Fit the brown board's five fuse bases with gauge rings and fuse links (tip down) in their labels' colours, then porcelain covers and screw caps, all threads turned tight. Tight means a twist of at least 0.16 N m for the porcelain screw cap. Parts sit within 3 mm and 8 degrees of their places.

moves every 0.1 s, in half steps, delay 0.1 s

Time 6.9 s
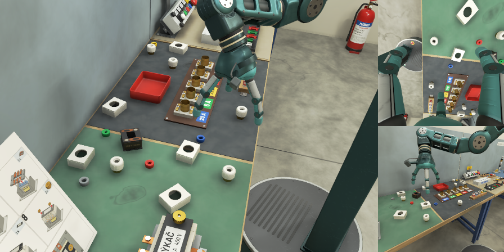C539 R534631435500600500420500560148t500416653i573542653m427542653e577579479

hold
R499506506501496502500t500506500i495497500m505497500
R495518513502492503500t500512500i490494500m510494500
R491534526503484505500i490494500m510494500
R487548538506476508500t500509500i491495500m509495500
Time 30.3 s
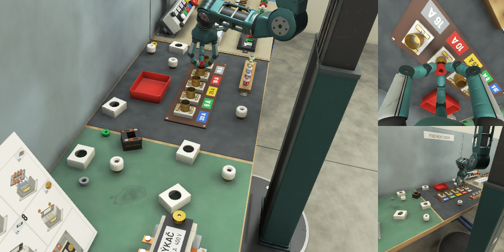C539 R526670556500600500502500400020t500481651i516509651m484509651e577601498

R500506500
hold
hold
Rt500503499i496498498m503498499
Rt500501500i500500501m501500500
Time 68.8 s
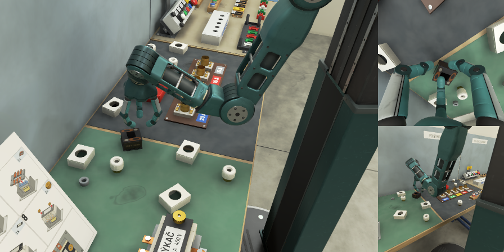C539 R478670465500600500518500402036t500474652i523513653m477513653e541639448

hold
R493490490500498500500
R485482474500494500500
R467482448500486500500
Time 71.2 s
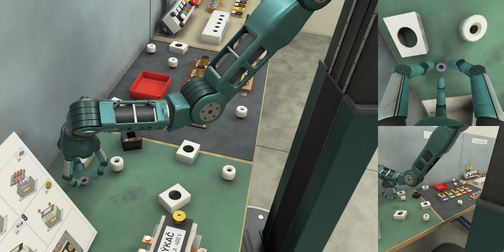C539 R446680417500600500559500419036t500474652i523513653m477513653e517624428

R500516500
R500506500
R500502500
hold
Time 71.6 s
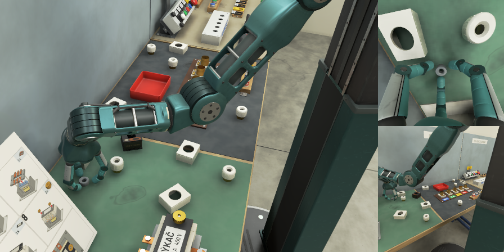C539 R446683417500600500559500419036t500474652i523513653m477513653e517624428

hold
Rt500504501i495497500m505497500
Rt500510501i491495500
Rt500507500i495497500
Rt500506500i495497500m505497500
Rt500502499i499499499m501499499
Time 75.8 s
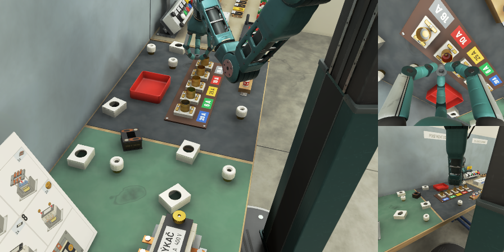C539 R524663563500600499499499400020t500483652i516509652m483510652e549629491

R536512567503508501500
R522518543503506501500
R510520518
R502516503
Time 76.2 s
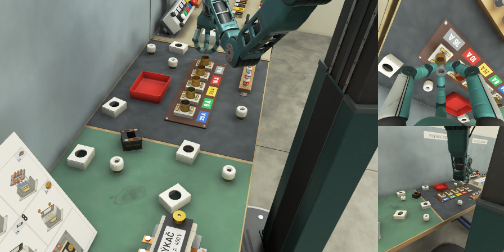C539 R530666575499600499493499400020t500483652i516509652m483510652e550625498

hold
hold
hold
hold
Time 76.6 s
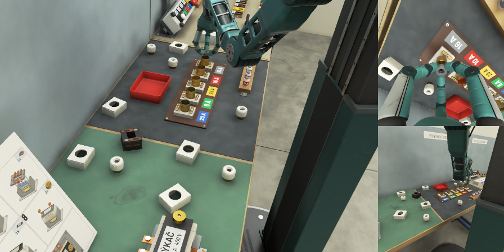C539 R531667576499600500493500400020t500483652i516509652m483510652e550625497

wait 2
R500510500
R500518500
R499516498
R499512498502500499500
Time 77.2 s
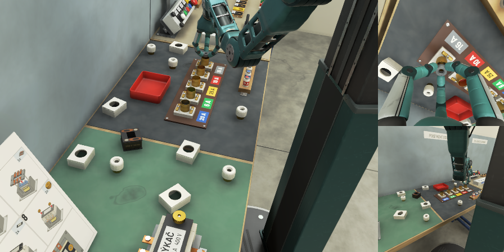C539 R530670576499600500493500400020t500483652i516509652m483510652e550625497

hold
hold
hold
Rt500504499i495497498m505497498
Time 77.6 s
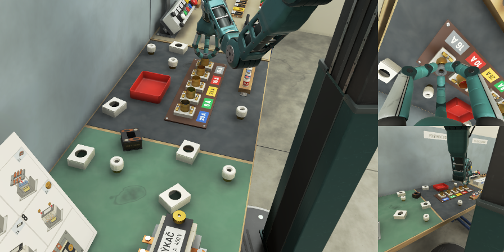C539 R530670575500600501493501400020t500483652i515509652m483510652e550626496

R500504500497498499500t500501500i500500501m501500500
Rt500499500i501500500m499500500
R502504499500502500500t500499499i502501500m499501500
R502502499t500498499i502501500m498501499
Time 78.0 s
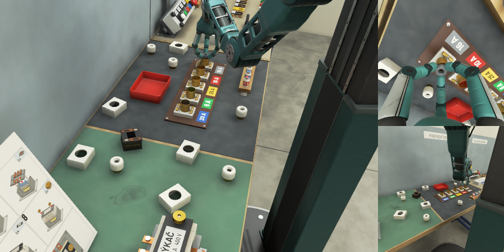C539 R530671575500600500494500400023t500481653i517510652m481511652e550625497

R502496499t500497500i502501500m498501500
R506484498500502500500t500496500i503502500m497502500
R515476494500508500500t500496500m498501500
R540470487500520500500i503502500m499500500
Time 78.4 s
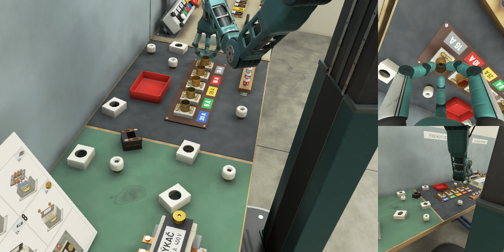C539 R532668575500600500491500400030t500477652i519511652m479512652e551626496

R564472480500530500500t500498500
R576478477500536500500
R580482474498538501500
R580486474499538498500
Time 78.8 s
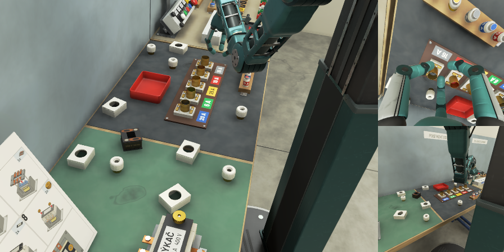C539 R548663570499600500465500406032t500475652i521512652m479512652e556629493

R580490474499538498500
R578492473499538498500
R575496475499536498500
R566504479497532499500
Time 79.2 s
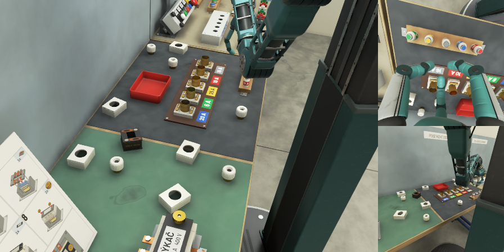C539 R565661564500600500440500420033t500475652i521512652m479512652e562631491

R552512484497526499500
R530518491500514500500
R511520495
R503514498
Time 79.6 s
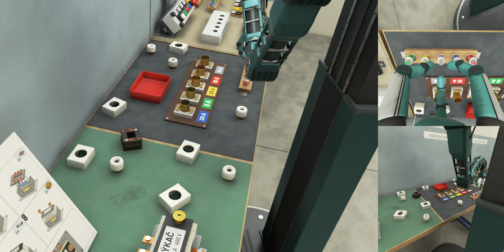C539 R572664562499600500431499428033t500475652i521512652m479512652e564632489

R500504500499500498500
hold
hold
R498514501502500499500
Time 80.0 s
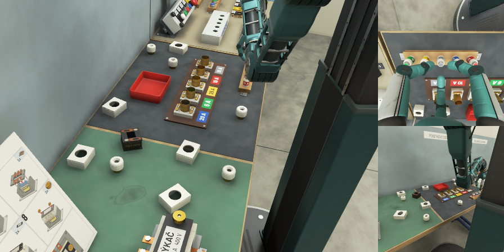C539 R572665562500600499431499428033t500475652i521512652m479512652e564632489

R497528499503500501500
R499536498
R500536500
R500528500
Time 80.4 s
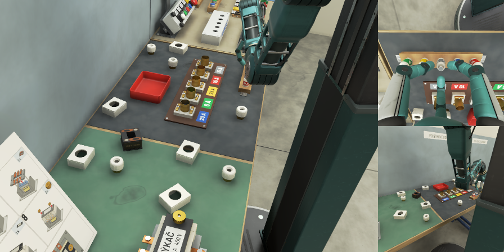C539 R572672562500600500431500428033t500475652i521512652m479512652e564633486

R500516500
R500506500
hold
hold
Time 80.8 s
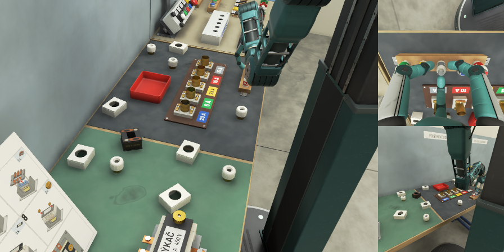C539 R572674562500600500431500428033t500475652i521512652m479512652e564634486

Rt500502500i498499500m502499500
Rt500508500i493496500m507496500
Rt500511500i490494500m510494500
Rt500502499i497498499m503498499
Rt500504498i493496497m507496497
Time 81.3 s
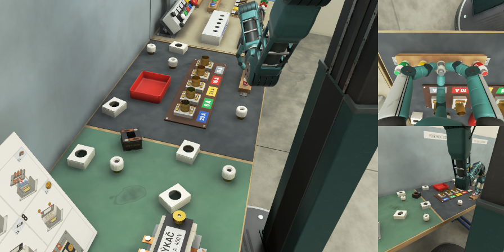C539 R572674562500600500431500428019t500482653i516509653m485509653e564634486

Rt500507496i490494494m509495494
R500498500
R500486500
R498472501t500505498i493495496m506496497
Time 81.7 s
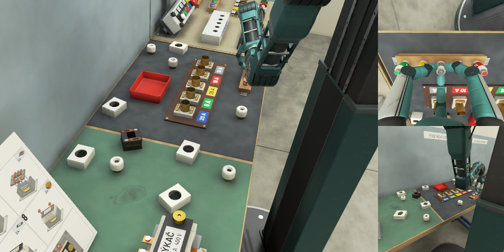C539 R572673562500600500431500428017t500483651i515509652m486508651e564634486

R485458506t500504498i494496497m504497498
R466450511i494496497
R438452519i494496497
R416462526i495496497m505497498
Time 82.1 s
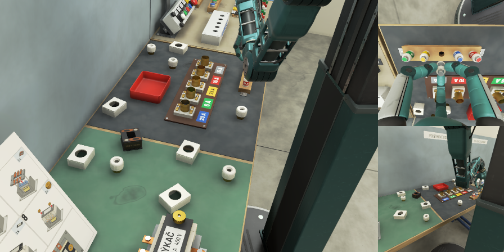C539 R565663564500600501431500428018t500483651i515509652m485508651e561631491

R406472529
R404478530
R404482530
R408486529
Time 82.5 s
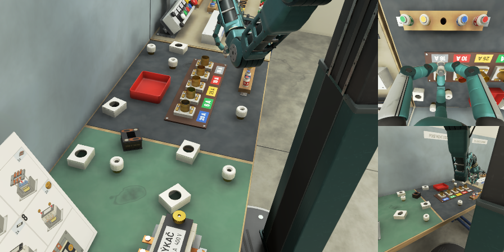C539 R544658571500600500431500428018t500483651i515509652m485508651e550624499

R422496524
R440508519
R468516510
R489516502
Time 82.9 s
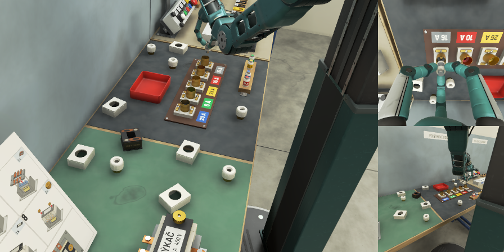C539 R531659575500600500431500428018t500483651i515509652m485508651e543618503

R500510500
hold
hold
Ri495495498m505496498
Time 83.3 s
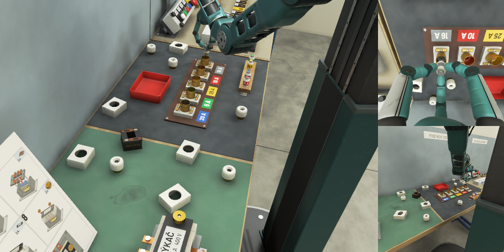C539 R530661575500600500431500428018t500483651i515509652m485508651e543618503

R500502500i495495498m505496498
R500510500i495495497m505496497
R499518498t500504499i494495497
R499526498i494495497
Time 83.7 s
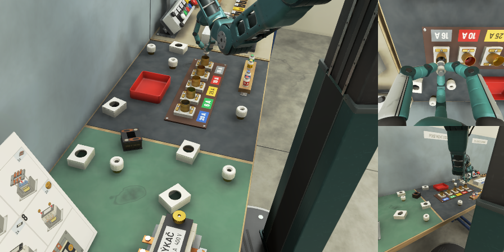C539 R530663575500600500431500428018t500483651i515509652m486508651e544619503

R500532500i495495497m504496498
R500530500500502500500i495495497m504496498
R502524499i495495497m504496498
R500516500500500500500i495495497m504496498
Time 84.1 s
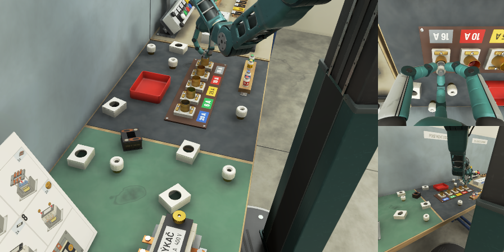C539 R530669575500600500430500428018t500483652i515509652m485508652e544619502

R500510500i495495497m504496498
Ri495495497m504496498
Ri495495497m504496498
Rt500505498i495495497m505496498
Ri494494497m505495498
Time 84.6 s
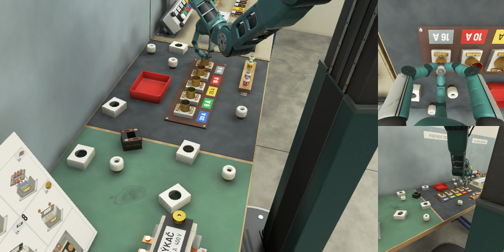C539 R530670575500600500430500428018t500483652i515509652m485508652e544619502

Rt500504498i496496497m504496498
Rt500501499i498498499m501499499
R500500500500498500500t500499500i501500500m499500500
Rt500498500i501501500m499501500
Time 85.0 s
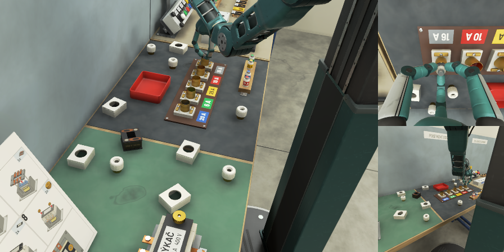C539 R530670575500600500431500428019t500482652i515509652m485509652e544619502

R502500499500502500500t500498500i502501500m498501500
R500498500t500497500i502501500m498501500
R500494500t500496500i504502500m496502500
R499484498t500496500i504502500m496502500
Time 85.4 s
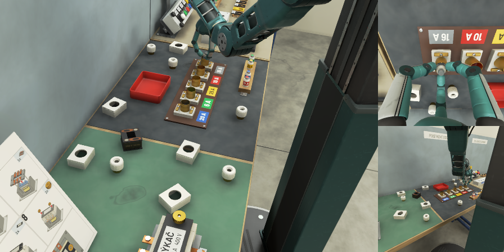C539 R530670575500600500430500428025t500479652i518510652m483510652e544619502

R502472499m496502500
R518460498
R539454497500504500500
R568462497500508500500
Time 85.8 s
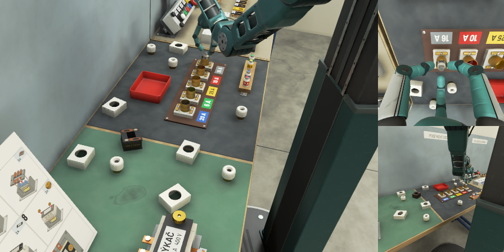C539 R534662575500600500429500429031t500476652i521512652m479512652e546620502

R593476497500510500500
R603490495500512500500i501500500
R605496493499512498500
R602502493499510498500
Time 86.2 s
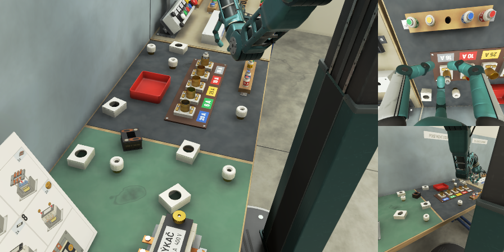C539 R556658574500600500424500435032t500476652i521512652m479512652e555623501

R598508494500510500500
R581516495500510500500
R561522497
R533522499499504498500
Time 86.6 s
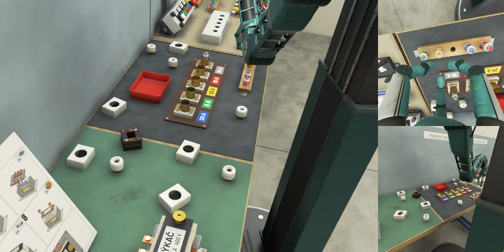C539 R574662573500600500420500440032t500476652i521512652m479512652e564625500

R510518500
R500512500
hold
hold
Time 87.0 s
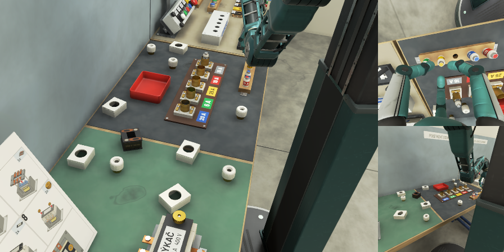C539 R575664573500600500419500441032t500476652i521512652m479512652e564625499

hold
R500514500
R499530498503500501500
R499538498
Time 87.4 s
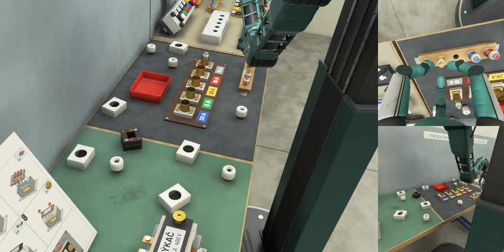C539 R575668573500600500419500441032t500476652i521512652m479512652e564626498

R500538500
R500528500
R500518500
hold
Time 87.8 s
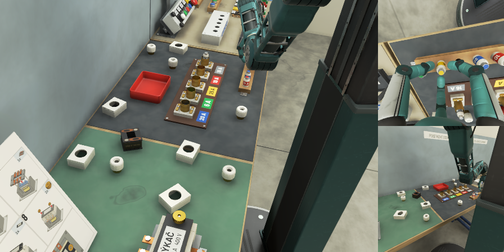C539 R575674573500600501419500441032t500476652i521512652m479512652e564627497

hold
hold
Rt500504500i496498500m504498500
Rt500510500i491495500m509495500
Rt500511500i490494500m510494500
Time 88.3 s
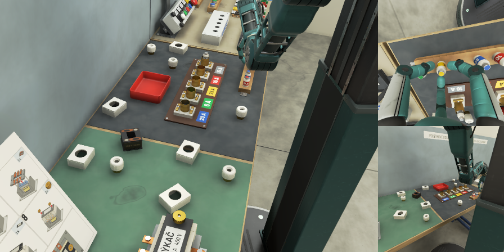C539 R575674573500600501419500441025t500480652i519511652m482511652e564627497

Rt500501500i497498499m503498499
Rt500503498i493496496m506496496
Rt500507496i490494494m510494494
R500494500
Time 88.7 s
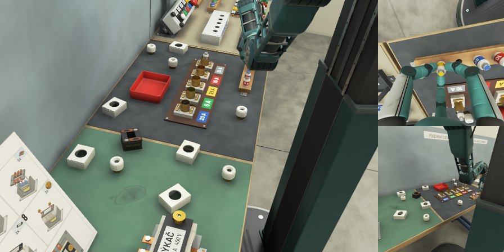C539 R575674573500600501419500441017t500483652i515508652m485508652e564627497

R500480500
R492464496500496500500
R481454486500492500500
R461458471498486501500
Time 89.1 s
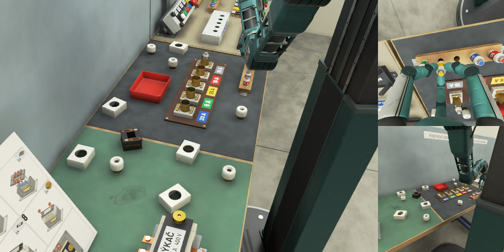C539 R573667572500600501421501439016t500484651i515508652m486508652e564627497

R436466457498478501500
R423472448499472498500
R417478443499468498500
R417482443498468501500
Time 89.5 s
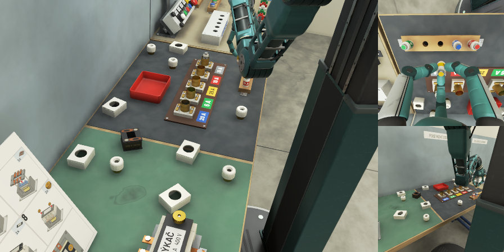C539 R557661561501600501435501424016t500484651i515508652m486508652e558632489

R417484443498468501500
R417486443498470501500
R417488443498470501500
R417490443498468501500
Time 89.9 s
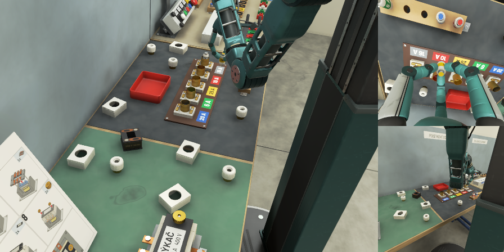C539 R539658548500600500454500411016t500484651i515508652m486508652e553635481

R418492445498470501500
R427500451498474501500
R442508462500478500500
R463514474500484500500
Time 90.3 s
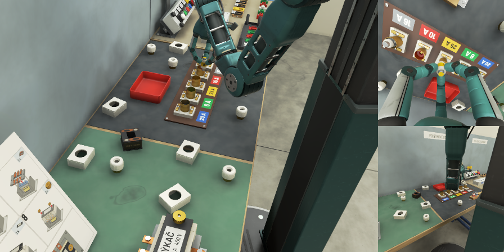C539 R524657537501600500473500404016t500484651i515508652m486508652e549636475

R482516488
R495514496
R500508500499500503500
hold
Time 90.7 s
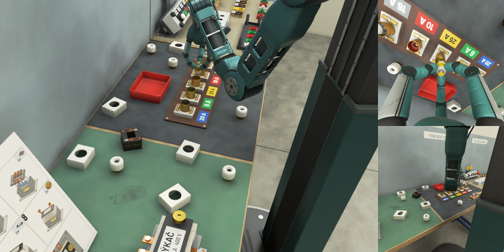C539 R521660536500600500477500403016t500484651i515508652m486508652e550637473

Ri492494496m508494496
hold
R498504501
R498514504499502498500
R498524504i492494496m508494496
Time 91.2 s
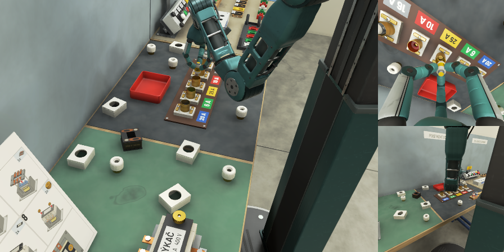C539 R521661536500600500476500403016t500484651i515508652m486508652e550637473

R497530502i492494496m508494496
R497532499i492494496m508494496
R499528498i492494496m508494496
R500520500i492494496m508494496
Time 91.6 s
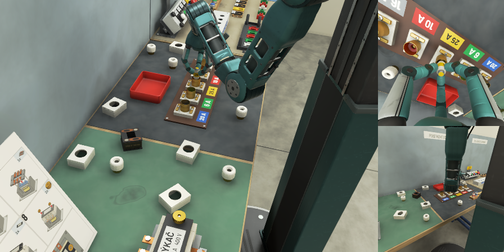C539 R520668536500600499476499403016t500484651i515508652m486508652e551638471

R500512500i492494496m508494496
R502506499i492494496m508494496
Ri492494496m508494496
R500500500i492494496m508494496
